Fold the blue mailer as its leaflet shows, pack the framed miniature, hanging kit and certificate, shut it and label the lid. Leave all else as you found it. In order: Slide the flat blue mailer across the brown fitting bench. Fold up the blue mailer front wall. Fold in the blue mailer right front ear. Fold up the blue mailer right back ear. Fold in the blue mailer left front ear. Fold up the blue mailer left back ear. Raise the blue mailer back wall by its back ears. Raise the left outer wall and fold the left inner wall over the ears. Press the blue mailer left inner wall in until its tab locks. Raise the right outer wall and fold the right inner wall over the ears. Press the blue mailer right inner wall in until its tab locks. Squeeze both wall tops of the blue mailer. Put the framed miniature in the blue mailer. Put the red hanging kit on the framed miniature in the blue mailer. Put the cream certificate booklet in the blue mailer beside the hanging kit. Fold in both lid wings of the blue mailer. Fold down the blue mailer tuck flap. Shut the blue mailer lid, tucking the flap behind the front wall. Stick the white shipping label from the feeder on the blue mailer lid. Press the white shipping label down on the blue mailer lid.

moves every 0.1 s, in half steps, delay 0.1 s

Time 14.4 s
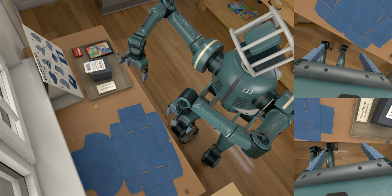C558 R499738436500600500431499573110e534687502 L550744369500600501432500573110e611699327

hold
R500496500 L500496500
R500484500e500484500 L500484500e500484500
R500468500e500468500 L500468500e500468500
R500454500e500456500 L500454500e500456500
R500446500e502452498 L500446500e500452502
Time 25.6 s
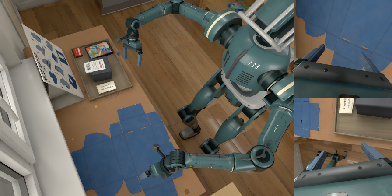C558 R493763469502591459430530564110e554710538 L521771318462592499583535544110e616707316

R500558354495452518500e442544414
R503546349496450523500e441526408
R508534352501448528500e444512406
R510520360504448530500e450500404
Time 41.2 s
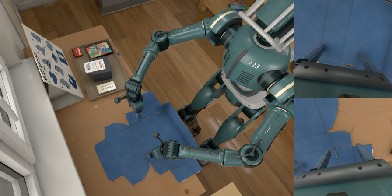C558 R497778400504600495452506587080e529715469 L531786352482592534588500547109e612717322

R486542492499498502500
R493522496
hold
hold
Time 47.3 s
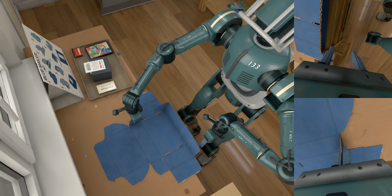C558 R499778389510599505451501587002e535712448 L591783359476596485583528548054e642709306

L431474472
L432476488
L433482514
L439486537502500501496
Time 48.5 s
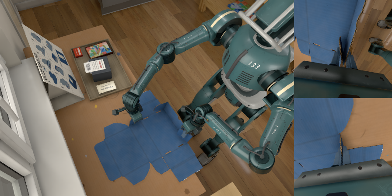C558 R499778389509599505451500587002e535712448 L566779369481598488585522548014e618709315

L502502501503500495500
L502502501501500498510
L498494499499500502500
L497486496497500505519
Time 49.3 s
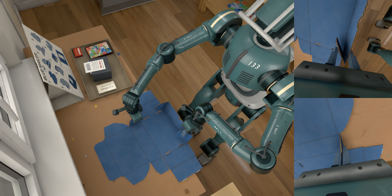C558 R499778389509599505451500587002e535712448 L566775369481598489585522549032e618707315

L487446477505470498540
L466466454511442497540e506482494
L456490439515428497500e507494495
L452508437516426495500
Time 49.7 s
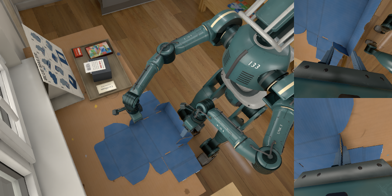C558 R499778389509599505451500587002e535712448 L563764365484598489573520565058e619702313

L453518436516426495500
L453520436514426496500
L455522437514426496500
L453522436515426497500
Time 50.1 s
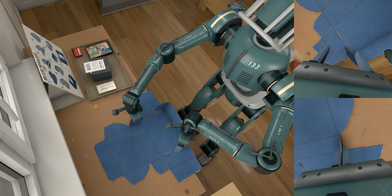C558 R499778389509599505451500587002e535713448 L555766353491599493535510593081e620705313

L453522436514426499500
L455522437513428498500e482508513
L456532442511434497500
L457544449511444497500
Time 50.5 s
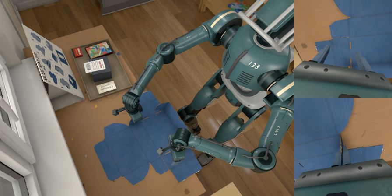C558 R499778389509599505451500587002e535713448 L544771338497600501475498597081e617708316

L465560465507466499500
L470568475
L481560485
L489542492
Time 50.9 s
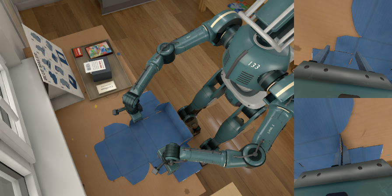C558 R499778389509599505451500587002e535713448 L536783330497600506450494586081e611714321

L493520496
hold
hold
L493508505
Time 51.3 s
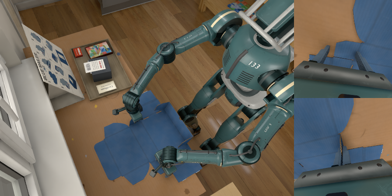C558 R499778389510599505451500587002e535713448 L535787329498600505450495586080e609716324

L490506510
L485506515
L485504519
L484502521
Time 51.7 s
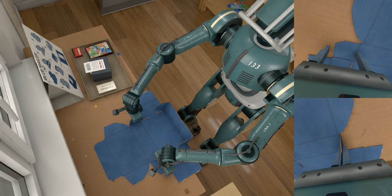C558 R499778389509599505451500587002e535713448 L535787329498600504449496586081e608716325

L488500518
L492496514
L493492512505502503500
L494486511509502505500
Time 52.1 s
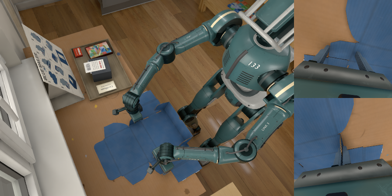C558 R499778389509599506451499587002e535712448 L532787332498600504450495586081e606716326

L495484509512502507500
L495484509514500508500
L495484509518500510493
L494470511525502516500
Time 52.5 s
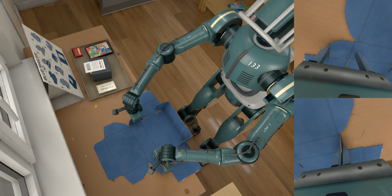C558 R499778390509599506451499587002e535712448 L532784332495599510450488586081e608716324

L492456514531502519482e533494473
L487454525512502507500
L479464539484502491487
L475482550468502483500
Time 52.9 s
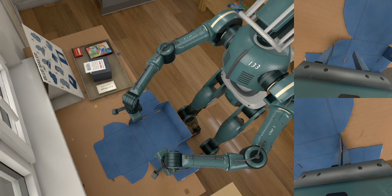C558 R498778390508599507452498587002e535712448 L532777333487596523452474584065e613714320

L471500557469502481489
L469520561480502487500
L465540568491502495492
L467562564
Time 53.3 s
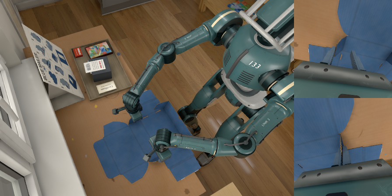C558 R499778391508599507452497588002e535712448 L527771340500600499450501587047e600707330

L475586550
L488602523
L497592501
L491534513
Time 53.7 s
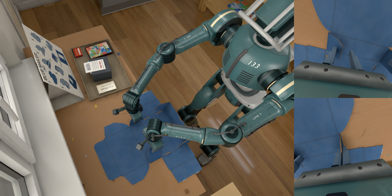C558 R499778389510599505452500587002e535713448 L522782351502600499450502587040e593713341

L496506507501500503496
L504482493502500501500
L511464481
L514456471e517474461
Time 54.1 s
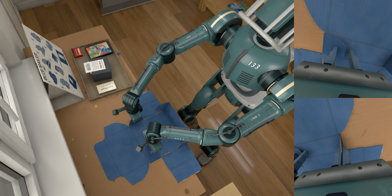C558 R499778389509599505451500587002e535712448 L521785352500600500450500587036e594714342

L519462465500500500497e520474459
L521478461
L519494460500500500497
L519502460
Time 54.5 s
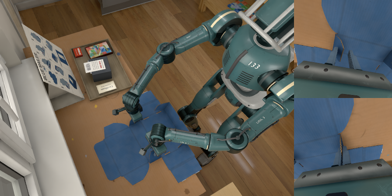C558 R499778389510599505451500587002e535712448 L525777345500600500450500587033e598710333

R500508500499500502500 L519500465501500498500
R503502504493500512500 L517496482503500495500
R508498507487500525500 L513492498504500493500
R509494509483500532500 L511490508504500493500
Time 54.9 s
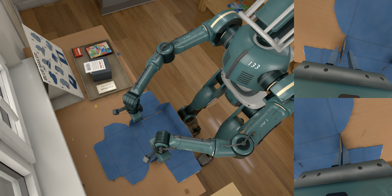C558 R499778389507600504451500587002e534713451 L529777339501600501450500587030e602710329

R510496510482500533500e478500582 L513490509505500491500
R511496508482500533500e485498574 L514492508505500491500
R514496508482500533500e490498565 L514494508505500491500
R514498508481500535500 L514496508505500491500
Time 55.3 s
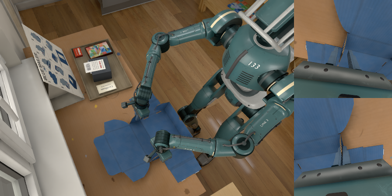C558 R501776391484598491452500588002e529713468 L532774340507600504450500587030e601709329

R514498508481500535500 L516498509505500491488
R514500508479500534500 L515498510505500491500
R514500508479498534500 L516500509505500491500
R516502509482498533500 L516502509505500491500
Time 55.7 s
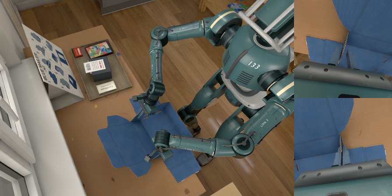C558 R504775392461589478452500588002e528714478 L535773342513599507450500587019e601709329

R514502508483500532500 L514502508505500491482
R509502505489500521500 L509502505
hold
R502502501
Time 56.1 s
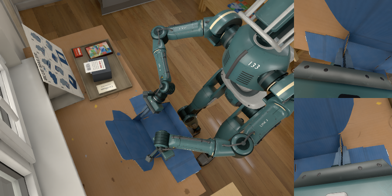C558 R507775394445577469451500587002e529718484 L537774344518598510450500587005e601710329

hold
hold
R501500503499500502524
R506494506e498492504
R518476510
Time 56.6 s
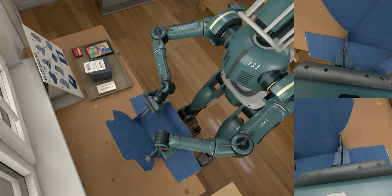C558 R507775394444577468451500587007e529718484 L538774344519598510451500587002e601710329

R528462515502496501540
R528462515513474498540
R523470512524450493538 L499502502498500504500
R519474511531438489500 L504506505491500516500
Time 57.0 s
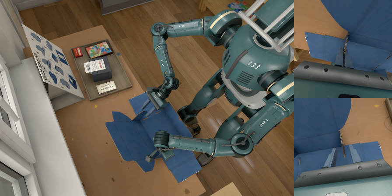C558 R511770396445577467448499586039e528714488 L538774344519598510451500587002e601710330

R519476511533436490500e491446516 L510508510485500528500
R518478512532434492500e492444510 L517510511480500537500
R519480515532434492500e495454502 L518512510480500537500e555498453
R518482521533434490500 L518514510480502537500e554498459
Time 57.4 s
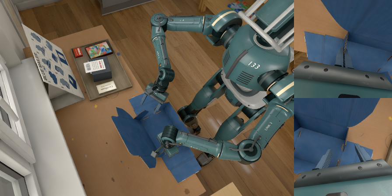C558 R516764399468588466414487549072e527703491 L539774345503600500451501587002e609710322

R518482521533434490500 L516516509480502537500
R518484521534434491500 L516518509480500537500
R519486519534434491500 L514518508480500537500
R519488519533434490500 L515520506480500537500
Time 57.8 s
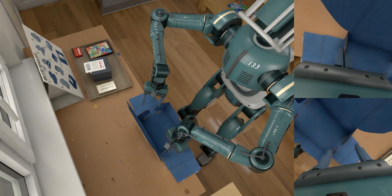C558 R519760403487597478401487501072e526696490 L543777347475596486451500587002e618711315

R517492514531438489500 L513518505482500533500
R520518502524452493500 L509514505489500521500
R522540489515468497500
R516536491507484499500
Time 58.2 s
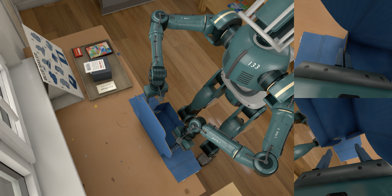C558 R523759406500600497409498458072e525694482 L545779348454585474451500587002e624715313

hold
hold
hold
R495508497
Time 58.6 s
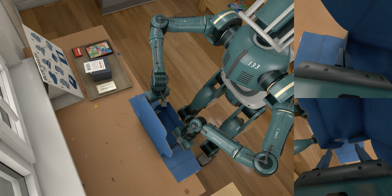C558 R526764405500600500413500451072e525696479 L545779348454585474450500587002e624715313

R493516496
R495520497
R496520498500498500487
R493518496
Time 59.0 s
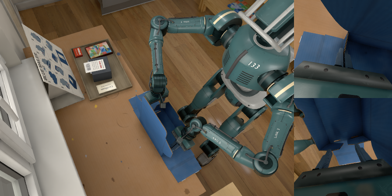C558 R525767404500600500413500451072e525698478 L545779348454585474450500587002e624715313

R488518493500500500478
R486520492
R488520493500500500482e500504487
R493518496
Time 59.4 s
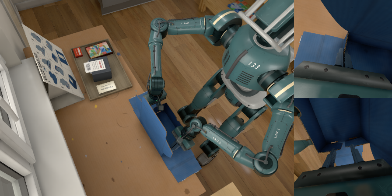C558 R522770403500600500413500451041e526700476 L545779348454585474451500587002e624715313

R496512498
R499510502
R499514502 L500502500501502498524
L502500501
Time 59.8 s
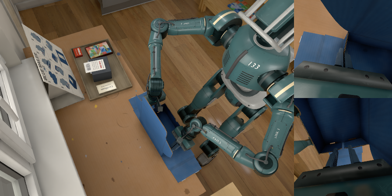C558 R522772402500600500413500451032e526700476 L545779349454585474451500587004e624716313

L504492502
L514470508e504480493
L526450510504500500522
L538442500523504495500
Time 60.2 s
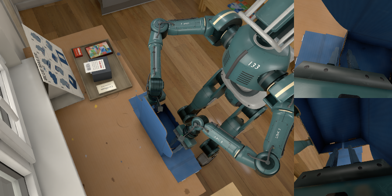C558 R522772402500600499413500451032e526700476 L548775350454585475451500587030e625714313

L547450485542508489500
L558472461554512488500
L562496445558512490500
L565508435558512490500
